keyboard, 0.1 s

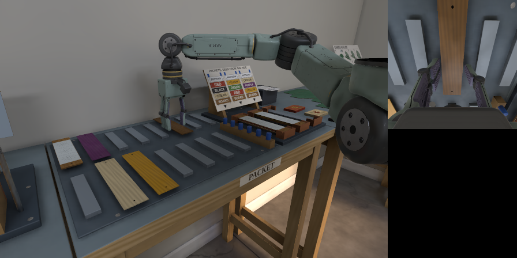R -69 243 702, 0 100 0, 80 0 60, 53. Base. Camera 260, 0 36 93, 100 1 0

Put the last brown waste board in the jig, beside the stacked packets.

> x14
